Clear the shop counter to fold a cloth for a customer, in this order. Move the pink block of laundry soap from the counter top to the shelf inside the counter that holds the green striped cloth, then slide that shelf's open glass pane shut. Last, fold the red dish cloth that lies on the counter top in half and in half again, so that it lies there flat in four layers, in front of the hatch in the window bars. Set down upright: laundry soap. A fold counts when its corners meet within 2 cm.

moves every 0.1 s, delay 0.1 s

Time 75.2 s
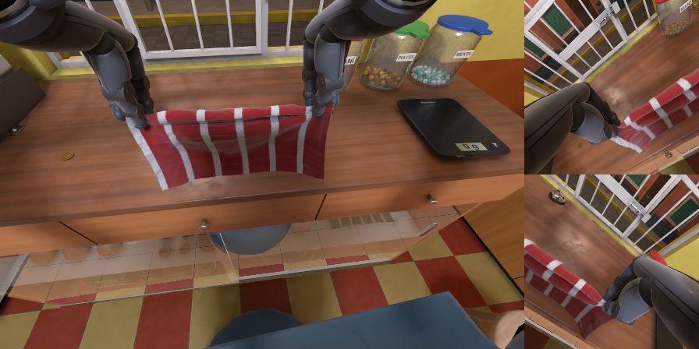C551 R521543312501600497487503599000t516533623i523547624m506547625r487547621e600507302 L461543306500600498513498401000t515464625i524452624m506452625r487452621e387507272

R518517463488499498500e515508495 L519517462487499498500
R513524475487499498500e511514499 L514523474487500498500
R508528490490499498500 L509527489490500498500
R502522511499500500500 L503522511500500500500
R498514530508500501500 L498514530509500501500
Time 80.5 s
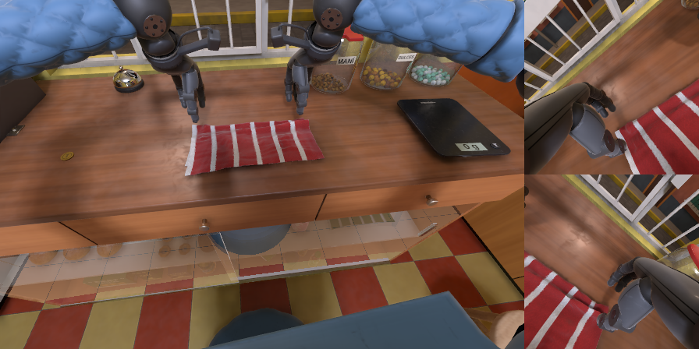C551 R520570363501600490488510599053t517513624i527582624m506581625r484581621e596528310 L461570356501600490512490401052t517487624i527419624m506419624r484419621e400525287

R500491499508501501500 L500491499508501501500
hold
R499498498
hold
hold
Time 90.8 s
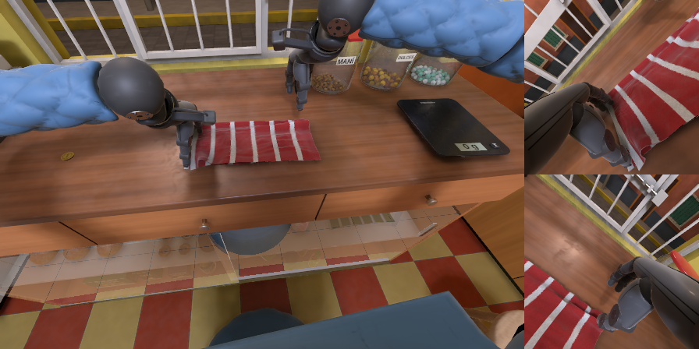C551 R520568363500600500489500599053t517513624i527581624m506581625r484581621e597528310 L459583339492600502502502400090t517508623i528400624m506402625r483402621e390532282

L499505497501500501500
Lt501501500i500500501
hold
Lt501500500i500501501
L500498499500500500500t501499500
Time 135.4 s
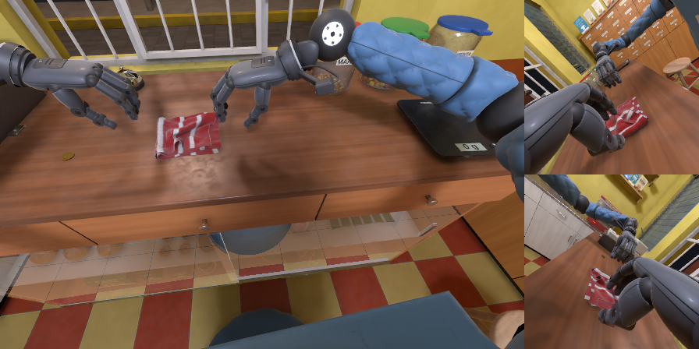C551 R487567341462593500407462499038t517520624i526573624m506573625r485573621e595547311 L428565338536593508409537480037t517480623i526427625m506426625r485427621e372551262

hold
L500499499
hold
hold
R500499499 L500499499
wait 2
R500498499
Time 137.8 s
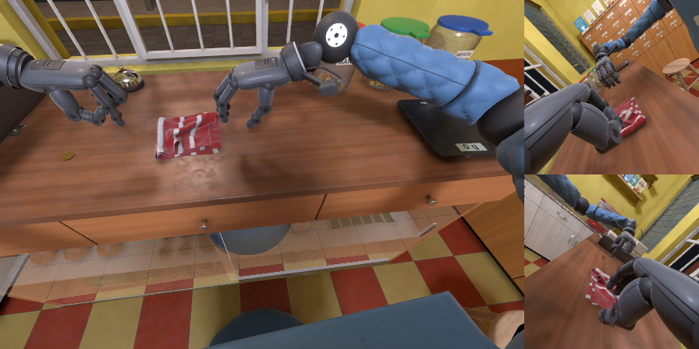C551 R487567341463593499407463499038t517520624i526573624m506573625r485573621e595546311 L427565338536593508409537480000t527454583i524452624m506456579r487460568e372551262

Rt512506500i501510501m500504501 Li500498501
Rt538524494i503528498m500517503r499511501 Lt499501499i500502499
Rt551545479i505551486m500550498r497536499
Rt539560463i506555475m500565484r495553489 Li500503499
Rt504562456i504536479m500552479r495550481 Li500502499
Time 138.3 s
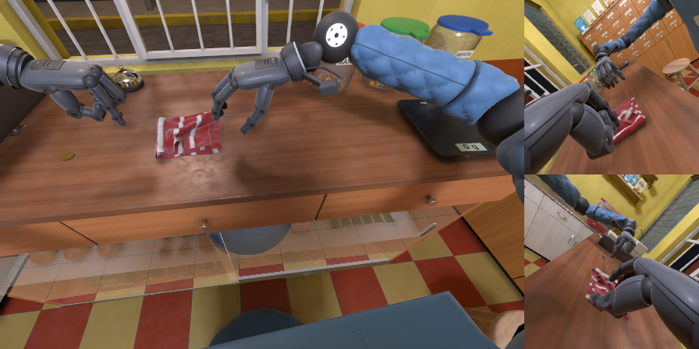C551 R487567341463593499407463499045t564550613i530613618m506608628r483597623e595546311 L427565338536593508409537480000t524456581i523453623m506456575r487460567e372551262

Rt489541470i502516487m500526483r497531482
Rt488518487m500509493 Li500501500
Rt495502500i499495505m500497503r500503497 Li500498501
Rt496488509i496465523m500465517r502480512
Rt489474513i493432527m500417506r506435514
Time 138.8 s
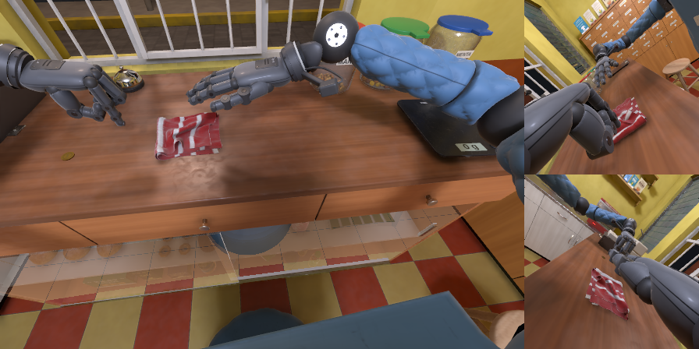C551 R487567341463593499407463499024t562599577i532635605m506644611r479637604e595546311 L427565338536593508409537480000t524456580i524453624m506456575r487460567e372551262

Rt477461509i492422515m500409471r508409482
Rt468458498m500437454r505429455
Rt473467494i498475497r502467452
Rt485482496i499493498
Rt491493496i500499500m500499494r500499491
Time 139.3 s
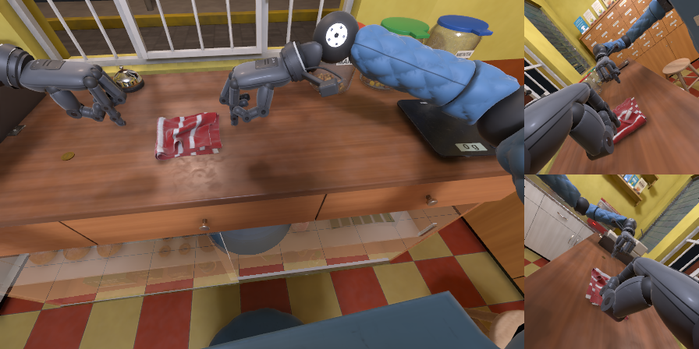C551 R487567341463593499407463499000t535550587i523545623m506544581r487541572e595546311 L427565338536593508409537480000t524457581i523453624m506456575r487460567e372551262

R500499499t491497495i500502500m500500495 L501500500
R494501500t491497496i500503501 L507504504
R485504501t492497495i500506502 L515509509i500499500
R478506502t492496496 L522514514
R474507503t492496495i501510504 L524517516
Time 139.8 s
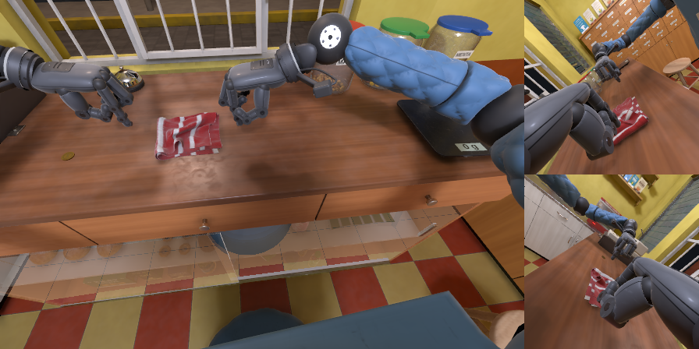C551 R483569342463593499407463499000t535547586i522534617m506544575r487540567e590547313 L432568341536593508409537480000t524457581i523453624m506456575r487460567e376554266

R473508503t492496496 L521517513
R473508502t492496495i501512506e475501507 L515517508
R477509501t497499497i500505503 L509515503
R483509500t497500498i500502501 L504513500
R491511499 L502512500
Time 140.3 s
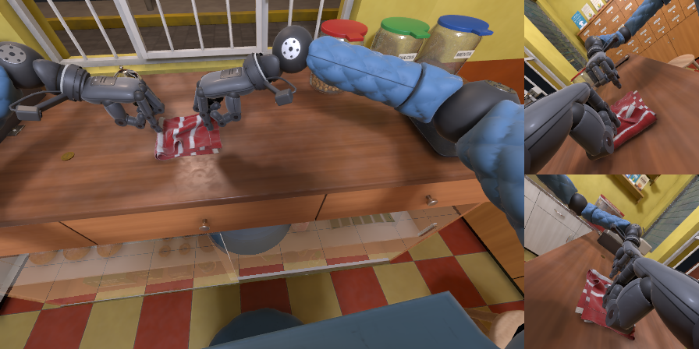C551 R469574343463593499407463499000t527542581i523546623m506544575r487540567e578549316 L440578346536593508409537480000t524457581i523453624m506456575r487460567e380558269

R497510499t498501499 L502511499e502503501
R499506499t499501499 L502506499
Ri500499500
L500499499
Rt499501500
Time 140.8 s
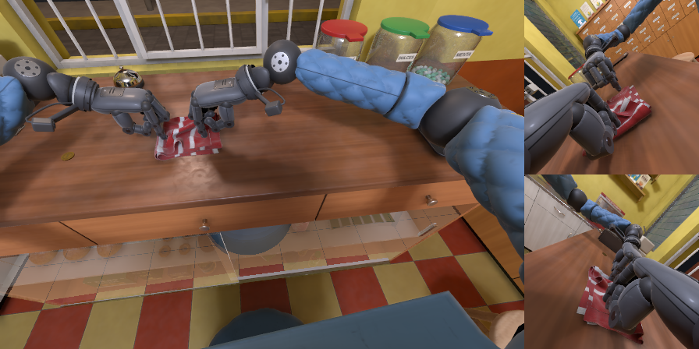C551 R467578343463593499407463499000t524543581i523546623m506544575r487540567e577550316 L440582346536593508409537480000t524457581i523453624m506456575r487460567e380559269

hold
L501499499
L501501499
L501502499
L501502499
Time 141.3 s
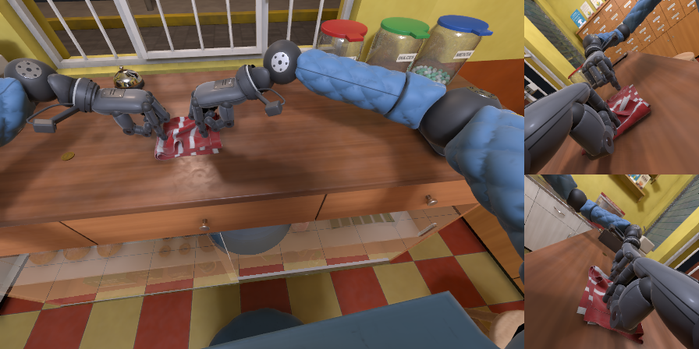C551 R467578343463593499407463499000t523544581i523545623m506544575r487540567e577550316 L440583346536593508409537480000t524457581i523453624m506456575r487460567e380559269

L501502499
L500503499
R501499499
Li500499501
L501502499
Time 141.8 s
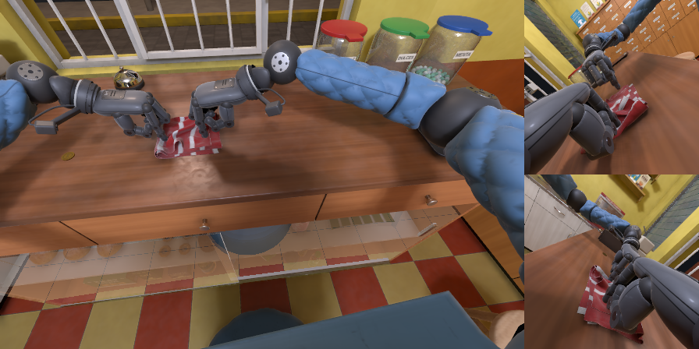C551 R467578344463593499407463499000t523544581i523545623m506544575r487540567e577551317 L440583347537593508410538480000t524457581i524452624m506456575r487460567e380560269

Li500501500
hold
R501503499 L501503499
R501507499
R501509499
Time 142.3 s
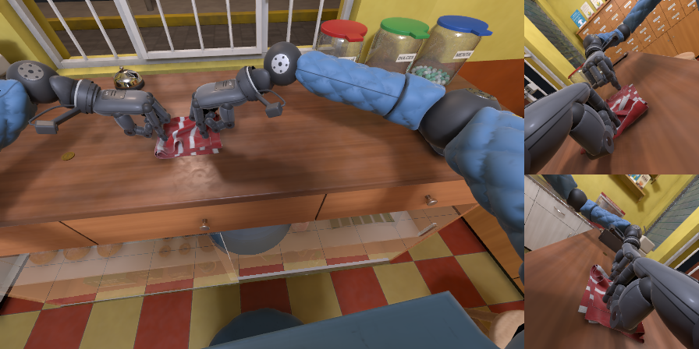C551 R467580344463593499407463499000t523544581i523545623m506544575r487540567e577552316 L440583347537593508410538480000t524456581i524452624m506456575r487460567e380560269

R501508499
R502506499
R505502498
R507500498 Li500501499
R508500498
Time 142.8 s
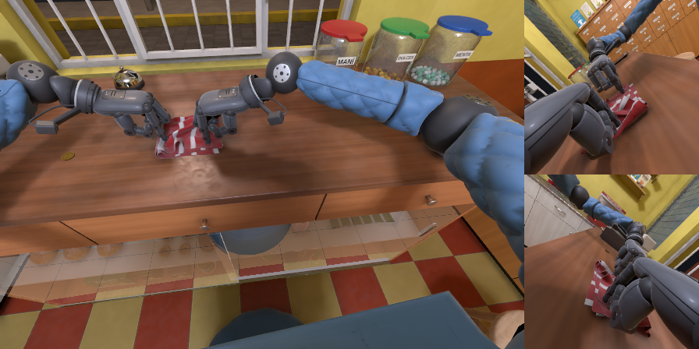C551 R469583343463593499407463499000t523544581i523546623m506544575r487540567e579553316 L440583347537593508410538480000t524456581i524453624m506456575r487460567e380560269

R508499498
R508499498i500499500 Li500499500
R508500498
R507500498i500501500 L500503499
R505499499i500499499
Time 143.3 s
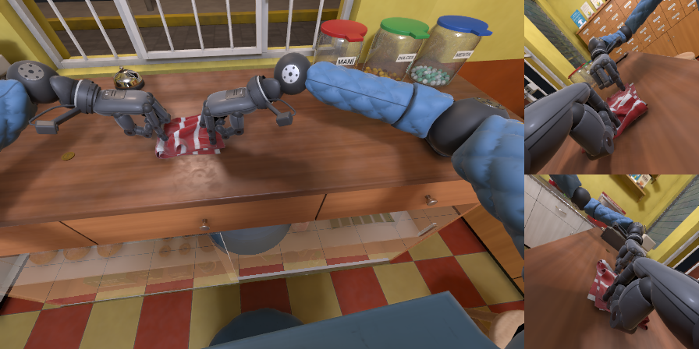C551 R472583343463593499407463499000t523544581i524549624m506544575r487540567e582554315 L440583347537593508410538480000t524457581i523453624m506456575r487460567e380560269

Ri500498499
hold
hold
R501490499 L501495499
R501481500 L500486499
R501475507 L498478497
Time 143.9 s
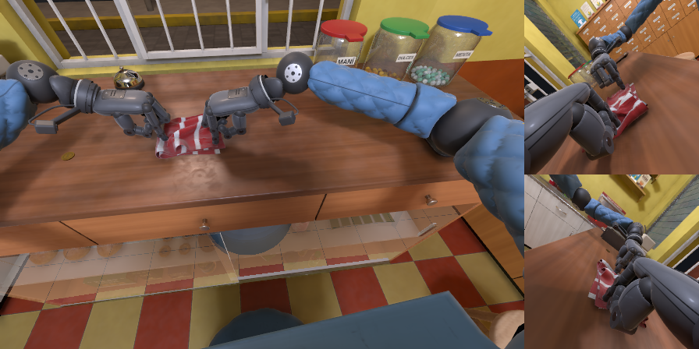C551 R473580343463593499407463499000t523543581i523547624m506544575r487540567e583552315 L440582347536593508409537480000t524457581i523453624m506456575r487460567e380559269

R501475515e492487504 L495475493
R502479528500501500500 L491477491
R502484540500502500500 L489479490
R499490545500504500500 L493487493
R494495545501506500500
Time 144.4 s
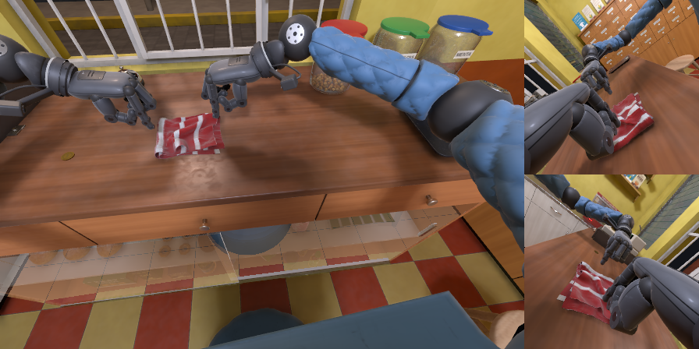C551 R474570358463593500407463501000t523543581i523547624m506544575r487540567e574547317 L436571343536593508409537480000t524457581i523453624m506456575r487460567e377554267

R490500544501509500500
R487503543501511500500e461492503
R488503536501511500500
R491501527501509500500
R495500514
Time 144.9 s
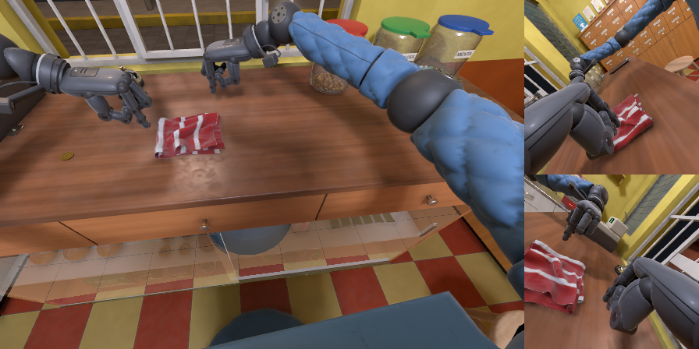C551 R468571380463593506409463516000t523543581i523547624m506544575r487540567e557544318 L436570343536593508409537480000t524457581i523453624m506456575r487460567e377554267

hold
R501499499
hold
hold
R498500492500497497500 L503501508
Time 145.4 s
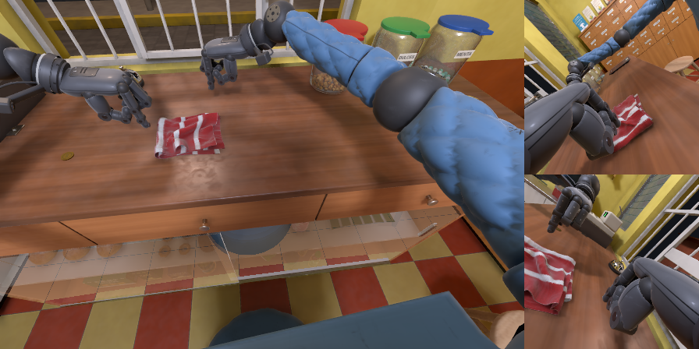C551 R467571383464593507409463518000t523543581i523547624m506544575r487540567e555544318 L436570343536593508409537480000t524457581i523453624m506456575r487460567e377554267

R495501485500494494500 L506502518
R492501480499491492500 L508504526
R491503477499489491500 L508505529e526494526
R491507478499489492500 L507508526e525494523
R494511481499492493500 L506510519
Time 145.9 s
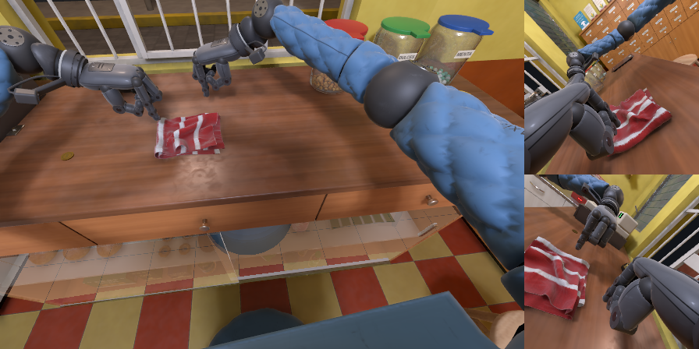C551 R463573374475597502403475505000t523543581i523547624m506544575r487540567e547541318 L439573355537593507409537480000t524457581i523453624m506456575r487460567e388553278

R497514487500496496500 L505514512
R500516492 L504514506
R502513496 L503512502
R502509497 L502509500
R501507497 L502507499
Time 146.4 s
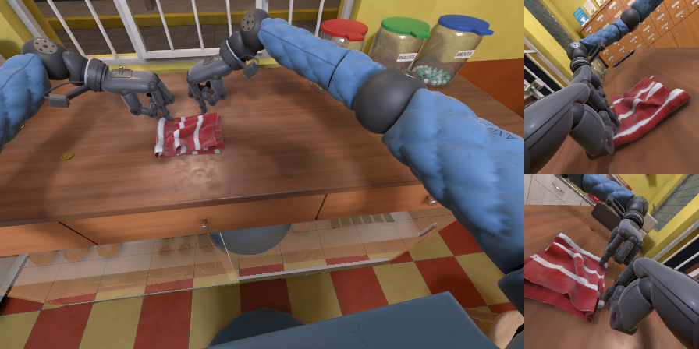C551 R462581370480598500402480500000t523543581i523547624m506544575r487540567e547544317 L441580360536593508409537480000t524457581i523453624m506456575r487460567e392555281

R501506497 L501505498
L501502498
hold
L501500499
Ri500501500
R502501498
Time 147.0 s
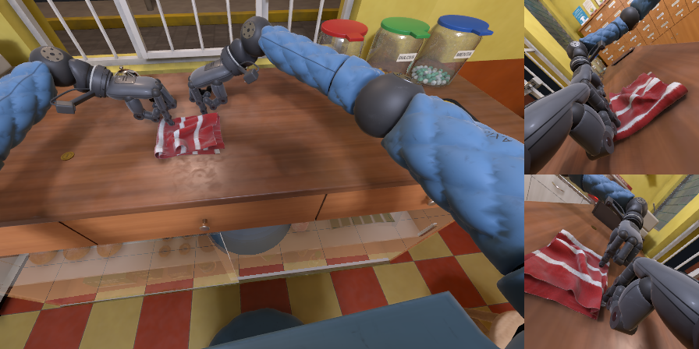C551 R462583370479598500402479500000t523543581i523547624m506544575r487540567e547545317 L441583361537593508409537480000t524457581i523453624m506456575r487460567e392556281

R504501499 L499500498
R506501499 L497500498
R507502499 L496500498
R507502499i500501500 L496500497
R508502500 L495500497
R508502500 L495500498
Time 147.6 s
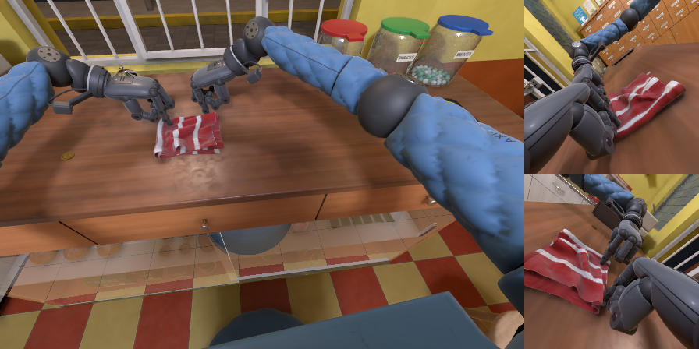C551 R464583370479598500402479499000t523543581i524548624m506544575r487540567e550546318 L439583360537593508409537480000t524457581i524452624m506456575r487460567e392556280

L497500498i500499500
hold
hold
R504499500 L498499498
R505495501 L497496498
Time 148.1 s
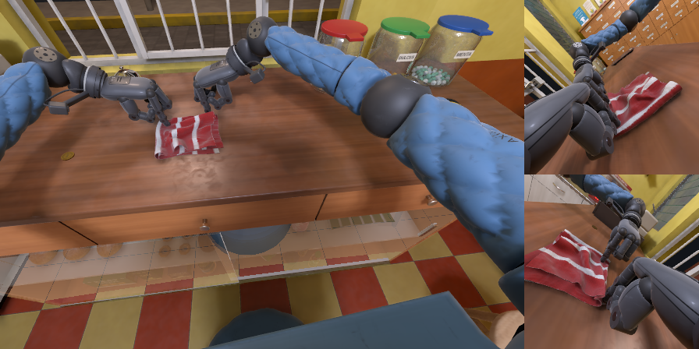C551 R465583370479598500402479499000t523544581i524548624m506544575r487540567e550546318 L438583360537593508409538480000t524457581i524452624m506456575r487460567e391556280

R504489501i500499499 L498490498
R502483501 L500484497500499501500
R507478505 L501481495499495503500
R514476511 L501480494498491506500
R524480515500500502500 L501480494498489508500e487484492
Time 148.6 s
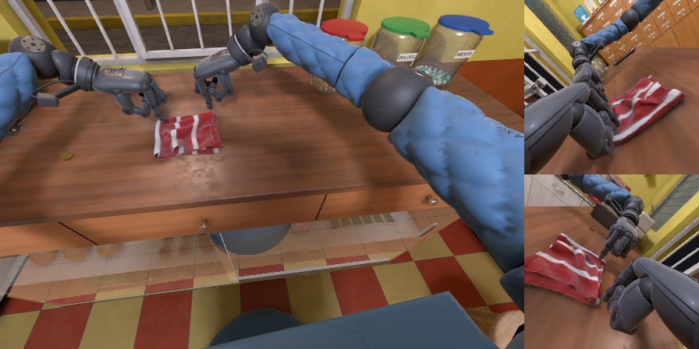C551 R467575373480598500402480500000t523543581i523547624m506544575r487540567e549541318 L437577359533594508409534475000t524457581i524452624m506456575r487460567e387553277

R532486516500501505500 L502480493497488508500
R540497515500503509500e529507503 L502482494497489507500
R542507512500504512500 L503486495498491506500
R539510509500504511500 L502492497
R530507506500503509500
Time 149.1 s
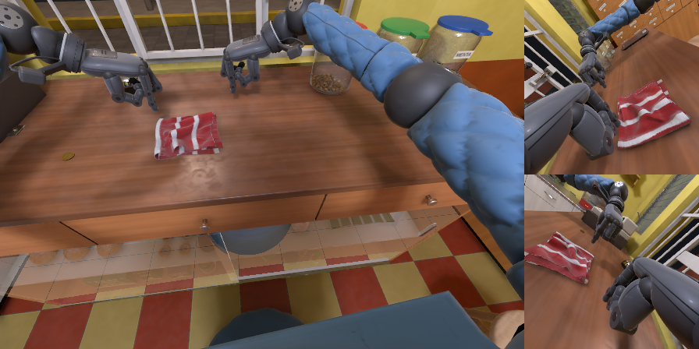C551 R485573382466594501406466504000t523543581i523547624m506544575r487540567e565546318 L437569357519598509412521457000t524457581i524452624m506456575r487460567e382546274

R516503503501502505500 L500499499500500500500
R505500499500501502500
hold
R501499498500500500500 L500498498
Li500500501
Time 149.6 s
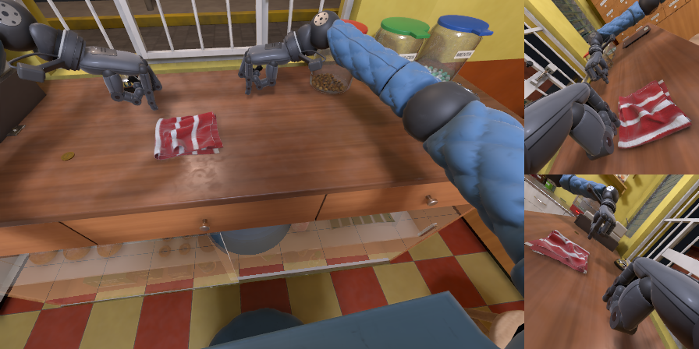C551 R491575383460591502409459506000t523543581i523547624m506544575r487540567e569549318 L437568357519598509412521456000t524457581i524452624m506456575r487460567e382546274

Lt500499507i501492503m500500504r500500501
Lt498508528i502473505m500499520r500501513
L500499499t495532541i504460503m500478540r500492537
Lt494550533i504455498m500445543r497456552
Lt495548514m500446527r495439540
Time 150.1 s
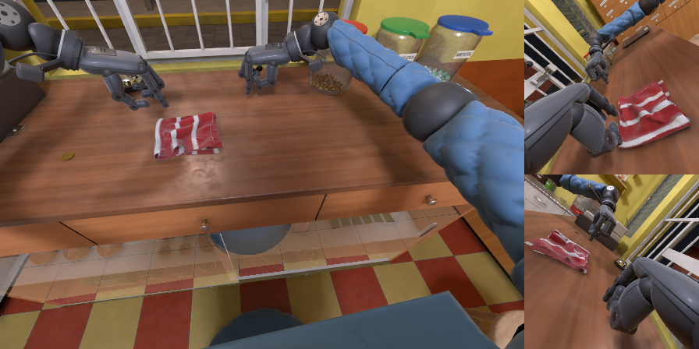C551 R491575384460591502409460506000t523543581i523547624m506544575r487540567e569549318 L436568357519598509412521456042t519483622i527415628m506435617r487451606e382546274

Lt498528501i502479495m500463508r496449516
Lt500512498m500482500r498475500
Lt500505499r499487498
Lm500495500
hold
